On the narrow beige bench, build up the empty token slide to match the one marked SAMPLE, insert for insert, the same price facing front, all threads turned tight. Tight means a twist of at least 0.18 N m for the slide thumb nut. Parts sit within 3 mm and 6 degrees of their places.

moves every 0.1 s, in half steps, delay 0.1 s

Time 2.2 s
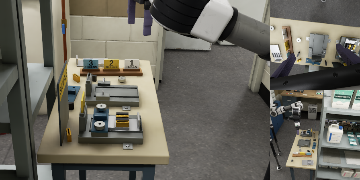C527 R505574499500600500537500407110e521536412

hold
B500498500
B500492500
B500484500
B500477500
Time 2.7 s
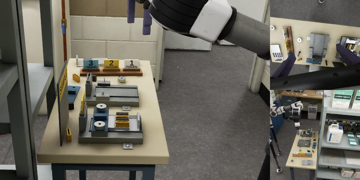C527 R504574500500600500537500407110e521536414

B499471500
B499466500
B499462500
B499461500
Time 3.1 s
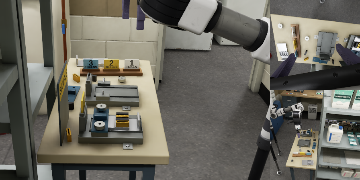C527 R500574513500600500537500407110e517536425

B499462500
B500464500
B500467500
B500472500
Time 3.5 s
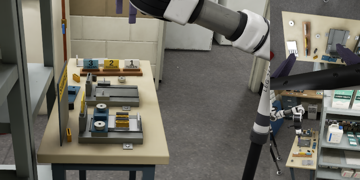C527 R494574528500600500537500407110e511536440

B499479500
B499486500
hold
hold
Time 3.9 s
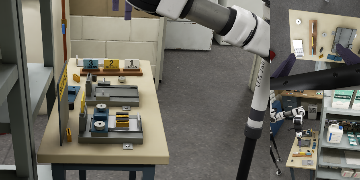C527 R491574536500600500537500407110e507536450

hold
hold
hold
hold
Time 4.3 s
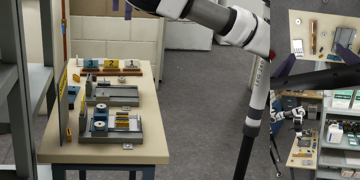C527 R491574536500600500537500407110e507536450

hold
R488518512500502500460
R472540526500506500500
R455568541500510500500
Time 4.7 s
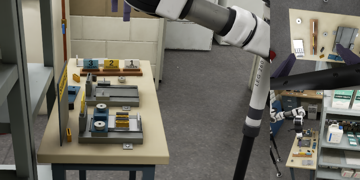C527 R489577538500600500536500407110e507537451

R445588552500512500500
R439598559500514500500
R438600560501514502500
R437600558501514502500
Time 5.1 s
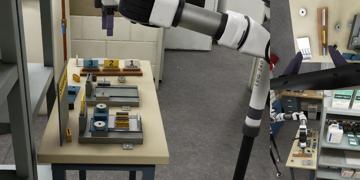C527 R477595549501600499527499404070e504547462

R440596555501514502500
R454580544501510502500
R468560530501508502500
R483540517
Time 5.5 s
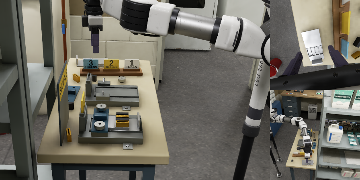C527 R466614560501600499518499402070e504558477

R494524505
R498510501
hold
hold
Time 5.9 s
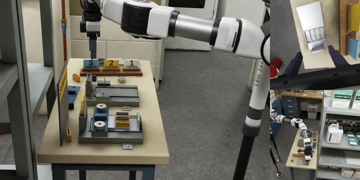C527 R465618561500600500517500401070e505561480

hold
R517498499
R536496501
R556494502
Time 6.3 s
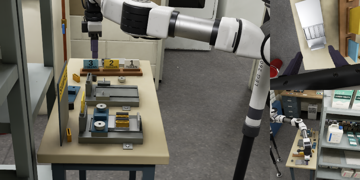C527 R467618561500600500517500401070e504561479

R569492501
R557492500
R536496501
R516500501
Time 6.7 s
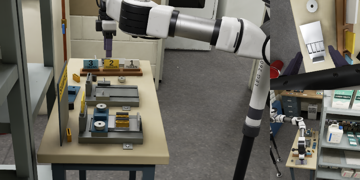C527 R479617561499600500517500401070e503559474

hold
hold
hold
R507508501502500499500
R512518501
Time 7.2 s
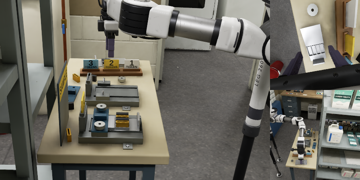C527 R481617561500600500517500401070e503559474

R510530502
R507538501
R504534500
R500524500
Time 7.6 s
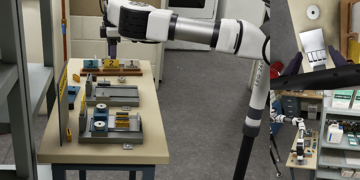C527 R483624561500600500517500401070e503562473

R500512500
hold
hold
R498500501500500500476
hold
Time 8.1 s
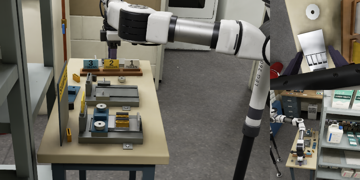C527 R483626561500600501517501401070e503564473

R500500500
hold
hold
hold
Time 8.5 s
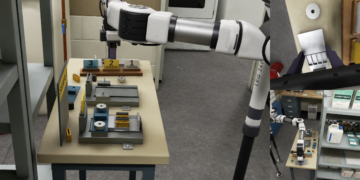C527 R482626561500600501517501401058e503564473

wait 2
R500490500
R502476499
R499448494500492500500
R499424485500480500500
R503404463500454500500
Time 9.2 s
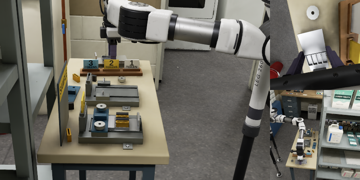C527 R483621561500600500519500402058e503561473

R506400442500428500500
R506414429499410498500
R506432424499402498500
R507450421499400498500
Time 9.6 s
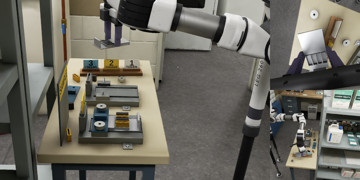C527 R484602550500600500563500422058e503550462

R509460421500400500500
R508470419500400500500
R507476421499400498500
R507484421499402498500
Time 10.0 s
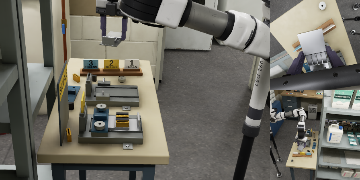C527 R486593533499600501599501486058e506541445

R507490421499402498500
R509498421499400498500e522502425
R509506421500400500500e522512425
R507520421500400500500
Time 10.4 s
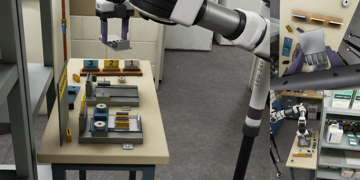C527 R487591516500600500582500557058e512537429

R506530422499402498500
R508550428499408498500
R508568437500420500500
R505572458500446500500
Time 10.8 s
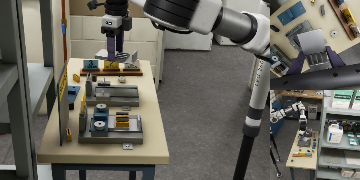C527 R489599499500600500523500597058e519536414

R504566480499472498500
R502550495
R499532498500498500500
R502512499
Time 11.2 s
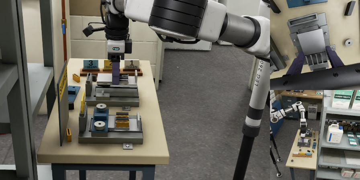C527 R489614493500600500496500600058e520540410

R502502499
hold
hold
R499498498
R498502496
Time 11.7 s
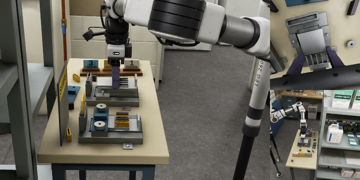C527 R490616493500600500496500600058e520541409

R498504492499500503500
R499506494
R500506496
R500508500
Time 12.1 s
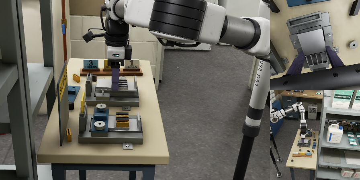C527 R489617492499600500496500600058e520541409

R500508500
R500508500
R500508500
R500508500
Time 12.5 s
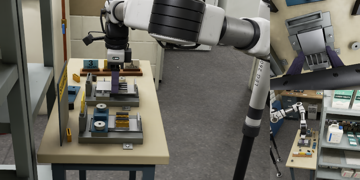C527 R489619492499600500496500600058e520542409

R500508500
R500506500
hold
hold
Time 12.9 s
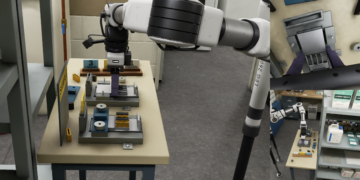C527 R489622492499600500496500600058e519544409

R500502500500500500510
R500502500500500500508
hold
hold
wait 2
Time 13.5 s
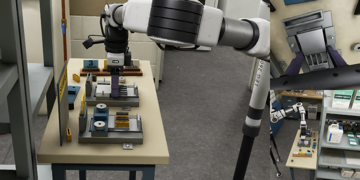C527 R489622492499600499496501600066e519544409

hold
hold
R500486500
R498470496
R492456479506496499500
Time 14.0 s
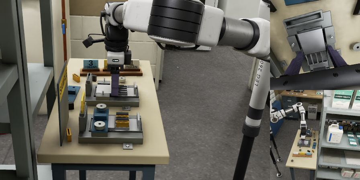C527 R489620491499600499496500600066e519543409

R484446457513494500500
R477440431525490502500
R474440415534488502460e588530399
R474444406537488505460e598548399
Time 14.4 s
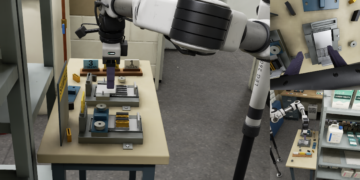C527 R485608480498599513491487599066e529542398

R472448403540486506460
R470454399543486506500
R468462398545484507500
R465472397546484509460
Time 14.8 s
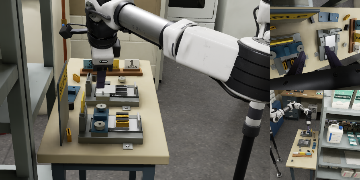C527 R479597459491590542482457589046e550553378

R463484398547484511461
R461508403546484514500
R459536418544484515500
R463568449535488513500
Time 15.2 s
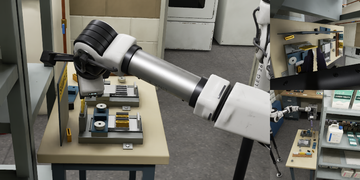C527 R471596438477569569478427565003e567574371

R468590480523492507500
R479584503512496503500
R488564512504498503500
R496540511
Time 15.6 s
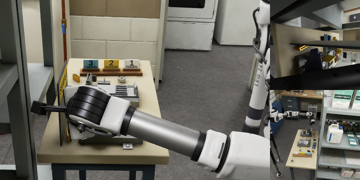C527 R465613434470556578479417552000e571594373

R500524504
R500512500
hold
hold
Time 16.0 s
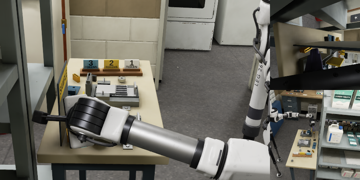C527 R465617434470556577480417552000e571597375

hold
R501500502
R501502506
R498504510
R499506512
R501506511
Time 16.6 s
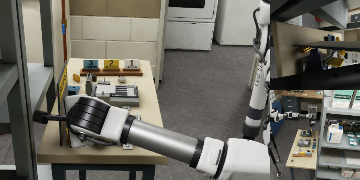C527 R465618436470556577480417552000e571597375

R499506507
R499508503
R500508500
R499506498
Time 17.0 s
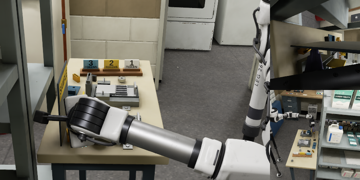C527 R465619437470556577480417552000e570598375

R499504498
R500504500
R500504500
R500504500
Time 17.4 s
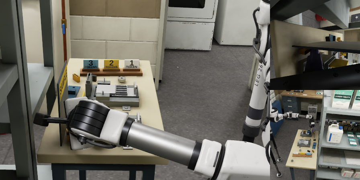C527 R465620437470556577480417552000e571599375

hold
R500502500
R500504500
hold
R500500500
hold
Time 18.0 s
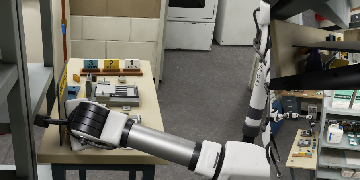C527 R465621437470556577480417552000e571599375

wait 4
R500502500
R500504500
R501504497
R501504493
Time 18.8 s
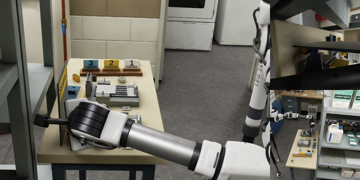C527 R465621437470556577480417552000e571599375

R500504491499500498500
R499504489
R500504487
R500504487
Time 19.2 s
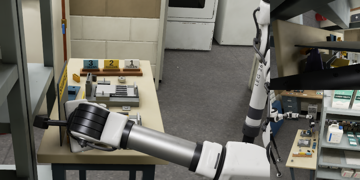C527 R465621436470556577480417552000e571599375

R500502487
R502504486
R502504486
R500504487
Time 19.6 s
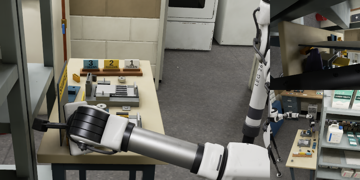C527 R465621433470556577480417552000e572599375

R499502485
R500502487
R499504489
R500504491
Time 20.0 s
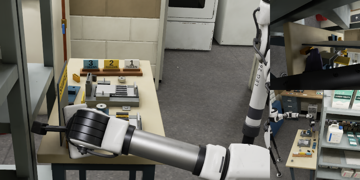C527 R465621430470556577480417552000e572599375

hold
hold
hold
R501492497
R502480495497502499500
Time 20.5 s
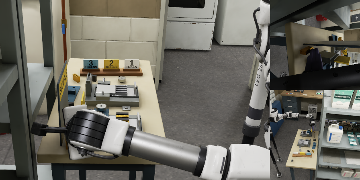C527 R465621430470556577480417552000e572599375

R513472490489514501500
R525474484478530504500
R527482478468546508500
R525492477464554512500
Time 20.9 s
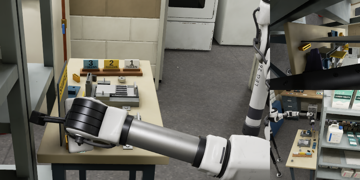C527 R468616427478562575487422561000e570592373

R518498478462558518500
R514500478464558521518
R510500480468558526500
R507502481471558531500
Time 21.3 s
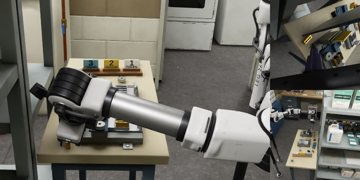C527 R473615422497580560525442577000e562582373

R501502484476558533500
R498504486479558536500
R493506490486558540500
R487506495493556541500
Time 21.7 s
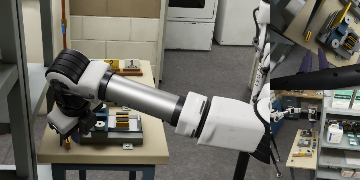C527 R473616419499589545569468565018e560578373

R480508505497554541500
R473512513502548537500
R470514516502532523500
R473512517501516513500
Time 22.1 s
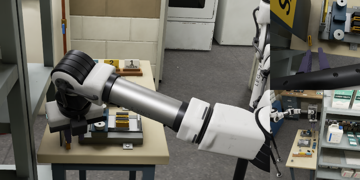C527 R469617419490589544595495532018e561583374

R484506514
R495502504501502502500
hold
hold
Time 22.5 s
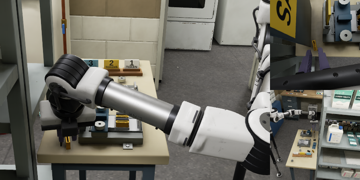C527 R465619422488588546597500525018e558585375

R501506502
R500512504
R500520504
R499526503
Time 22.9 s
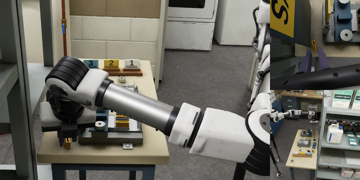C527 R465620422488588546597500524018e558586375

R500524500
R500516500
R500508500
hold
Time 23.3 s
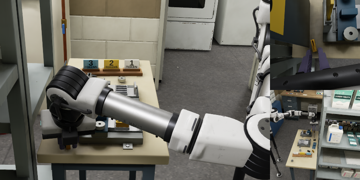C527 R465625423489588546597500524018e559588376

hold
R500500500500500500482
hold
hold
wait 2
